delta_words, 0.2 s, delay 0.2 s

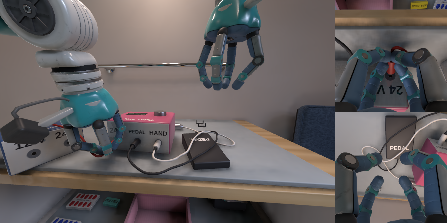R 108 -13 228, -1 99 10, -76 -7 64, 37, tips 0 -25 123, 25 0 123, 0 25 123, -25 0 124. L -130 121 216, 3 96 26, -76 19 -62, 8, tips 0 8 120, 8 0 120, 0 -14 123, -15 0 123. Base. Camera 165, 0 19 98, 100 0 0

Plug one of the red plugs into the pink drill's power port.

R left 8 down 2 away 4 ccw 1 close 18t500511501i488500500m500488500r513500500 L up 1 close 8t500495497i490500494m500518490r517500491 B500500500
